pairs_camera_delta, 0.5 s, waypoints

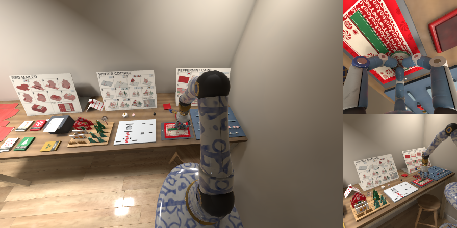R 76 86 856, -1 65 76, 82 -42 38, 12, tips 0 -14 132, 12 7 132, -12 7 133. Base. Head -5 49. Camera 726, 0 -65 -76

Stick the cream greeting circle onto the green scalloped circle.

position x=-1 y=+5 z=+6 grip=+1 thumb thumb_x=+0 thumb_y=-1 thumb_z=+0 index index_x=+1 index_y=+0 index_z=+0 middle middle_x=-1 middle_y=+0 middle_z=+0
